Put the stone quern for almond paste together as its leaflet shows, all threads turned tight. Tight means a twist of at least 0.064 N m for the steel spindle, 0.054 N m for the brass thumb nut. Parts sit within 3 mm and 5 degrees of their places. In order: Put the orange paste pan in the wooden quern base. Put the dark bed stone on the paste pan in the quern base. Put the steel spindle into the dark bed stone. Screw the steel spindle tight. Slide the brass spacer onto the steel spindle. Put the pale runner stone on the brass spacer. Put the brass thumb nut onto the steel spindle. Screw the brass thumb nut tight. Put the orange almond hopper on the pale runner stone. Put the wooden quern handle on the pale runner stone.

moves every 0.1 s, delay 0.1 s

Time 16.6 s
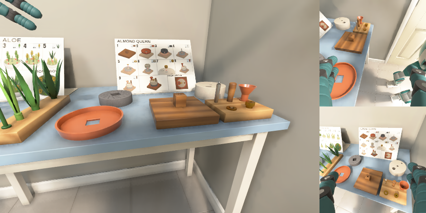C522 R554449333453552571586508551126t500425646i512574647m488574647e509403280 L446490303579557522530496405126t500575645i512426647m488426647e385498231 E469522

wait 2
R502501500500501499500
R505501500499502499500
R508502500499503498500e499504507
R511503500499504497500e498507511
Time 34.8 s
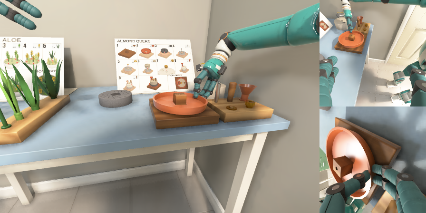C522 R534542375451580465565560546000t500489644i512506646m488506645e584487325 L446489303579557522530496405126t500575645i512426647m488426647e385497231 E469522

hold
R500495500
R500491500500500500500
R500488500
R500488499
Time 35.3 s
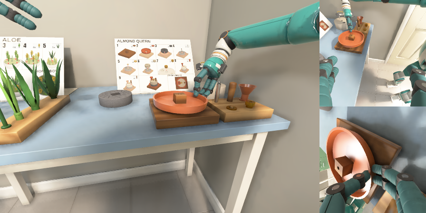C522 R534541375451580466566559546000t500489644i512506646m488506645e584486325 L446489303579557522530496405126t500575645i512426647m488426647e385497231 E469522

R500488499500500501500
R500488500500500500500
R500488500
R500488499500500500500
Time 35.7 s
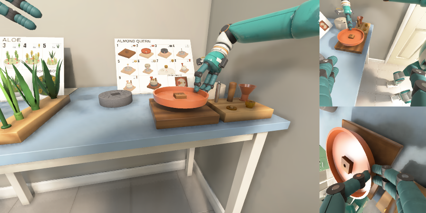C522 R534537375452581467566559547000t500489644i512506646m488506645e585484324 L446489303579557522530496405126t500575645i512426647m488426647e385498231 E469522

R500488500
R501490500
R500494500
R500497499
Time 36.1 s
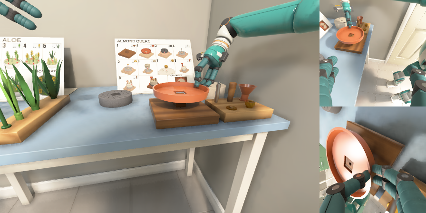C522 R534532375453582467567557547000t500489644i512506646m488506645e586482324 L446489303579557522530496405126t500575645i512426647m488426647e385498231 E469522

hold
hold
R501500500
R501502500500501500500
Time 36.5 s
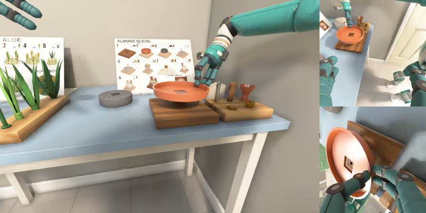C522 R534531375453582467567557547000t500489644i512506646m488506645e586482324 L446489303579557522530496405126t500575645i512426647m488426647e385498231 E469522

R500504500
R500506500
R500510500
R500514500
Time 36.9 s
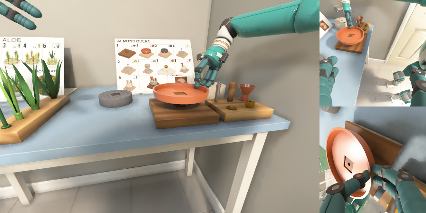C522 R534533375454583468568556547000t500489644i512506646m488506645e587482324 L446489303579557522530496405126t500575645i512426647m488426647e385497231 E469522

R500516500
R500515500
R500511500
R500506500
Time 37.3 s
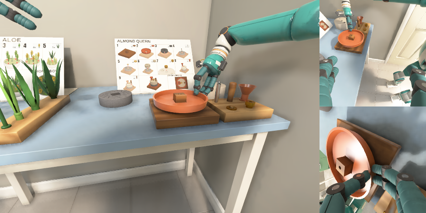C522 R534540375454583468568556547000t500489644i512506646m488506645e586486324 L446489303579557522530496405126t500575645i512426647m488426647e385498231 E469522

R500502499
hold
hold
hold
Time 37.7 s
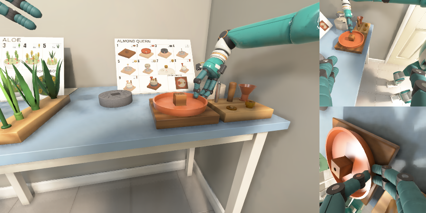C522 R534542375454583468568556547000t500489644i512506646m488506645e585487324 L446489303579557522530496405126t500575645i512426647m488426647e385497231 E469522

hold
R500500500500500500500t500520489i500485493m500486493
Rt500507497i500495498m500495498
Rt500499500i500501500m500501500
Rt500498500i500502500m500502500
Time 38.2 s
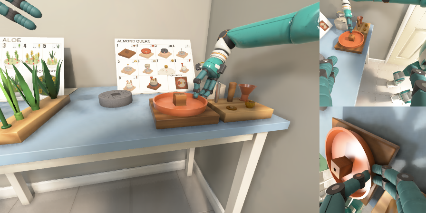C522 R534542375454583468568556547001t500489645i512506646m488506645e585486324 L446489303579557522530496405126t500575645i512426647m488426647e385497231 E469522

Rt500497500i500503500m500504500
Rt500496500i500504500m500504500
Rt500495500i500509500m500508500
Rt500497500m500509501
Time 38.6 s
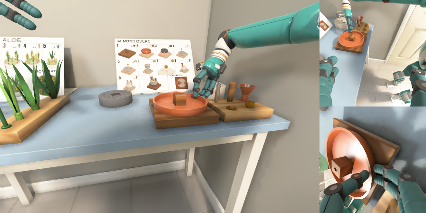C522 R534542375454583468568556547007t500485645i512509646m488509645e585487324 L446490303579557522530496405126t500575645i512426647m488426647e385498231 E469522

Ri500505501m500510502
Ri500504501m500510502
Rm500510502
Ri500504501
Rm500509502
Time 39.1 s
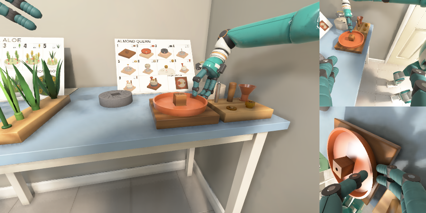C522 R534542375453582468568557547015t500482645i512515646m488514645e585486324 L446490303579557522530496405126t500575645i512426647m488426647e385498231 E469522

hold
Rt500500501m500508503
R502502500i500504502m500508503 L500499500
R503496500 L496496497500498500500
R503488501m500508503 L490493493501496500500
R501478503i500501500 L481487487501493500500
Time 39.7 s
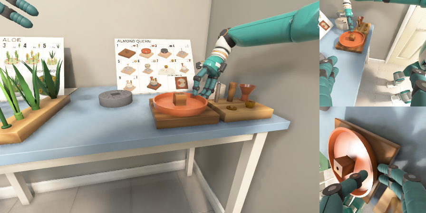C522 R534540375454583468568556547020t500482646i512518648m488521648e586486324 L445488302578557524532496405126t500575645i512426647m488426647e384497230 E469522

R496471505503500500500i500498499m500497499 L473481481501490500500
R485470511509502500500m500494498 L468478478502488500500
R472473518515503500500m500494498e500484501 L468478478502488500500
R464478524519504500500m500496499 L469479478501489499500
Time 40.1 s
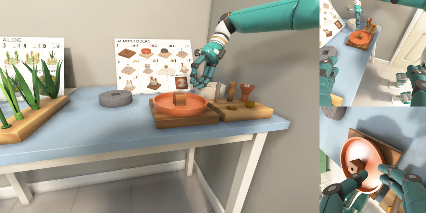C522 R530529379453585476569552550019t500482646i512517647m488519647e586481325 L432480295574557537546499411126t500575645i512426647m488426647e378495219 E469522

R461483526521504499500 L471480480501489499500
R459489526522504499500 L478485485501492500500
R459492527523504498500 L486490490501495500500
R459496527522504497500 L494496496
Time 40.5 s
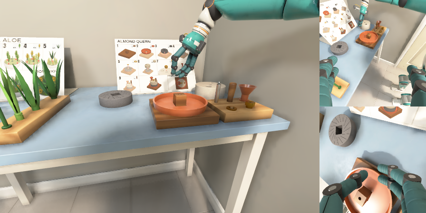C522 R513522392454589506573533560018t500482646i512517647m488517647e583478327 L421473287568556548558500418126t500575645i512426647m488426647e373491207 E469522

R458498527522504497500
R459500527522505497500
R461501525521505497500 L500500500
R470501519517503497500
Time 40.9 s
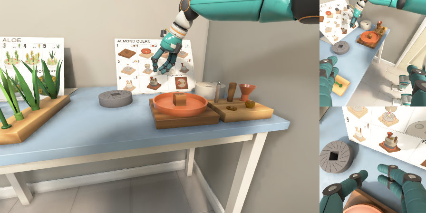C522 R496521404460584537577509563017t500482646i512517647m488517647e573479330 L420472287568555549559500419126t500575645i512426647m488426647e373491205 E469522

R481502512511502498500
R491502506
hold
hold
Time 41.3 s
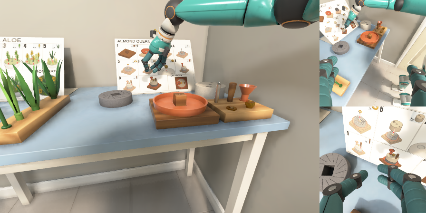C522 R488522409463579549579499562017t500482646i512517647m488517647e565480331 L420472287568555549559500419126t500575645i512426647m488426647e373491205 E469522

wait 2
B500500499
B504503493
B511509482
B520516469
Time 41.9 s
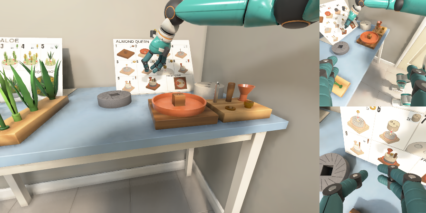C522 R488521409463579549579499561017t500482646i512517647m488517647e564481332 L420472287567555549559500419126t500575645i512426647m488426647e373491204 E469522

R497502502500500499500 B528522456
B535526446
R499501501 B539529439
B542530434
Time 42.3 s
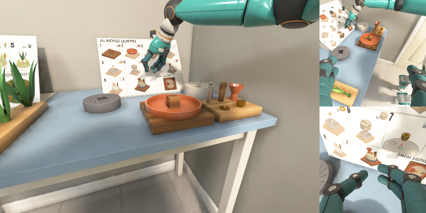C522 R488522409463579549579498561017t500482646i512517647m488517647e565480331 L420472287568555549559500419126t500575645i512426647m488426647e373491205 E469522

B543531432
B543531433
B541530436
B537527442
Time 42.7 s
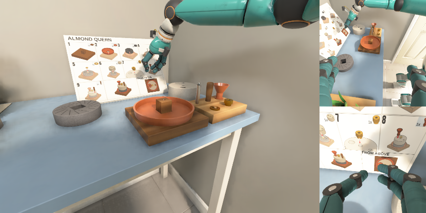C522 R488522409463579549579498561017t500482646i512517647m488517647e565480332 L420472287568555549559500419126t500575645i512426647m488426647e375491201 E469522

L501499500 B531523450
B524519461
B516513473
B508506486
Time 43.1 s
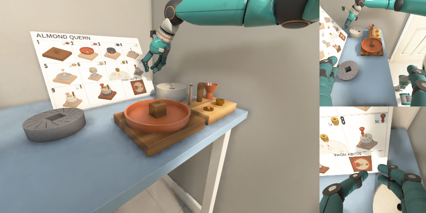C522 R488522409463579549579499561017t500482646i512517647m488517647e565480331 L420472287568555548558499419126t500575645i512426647m488426647e374490203 E469522

hold
hold
hold
hold
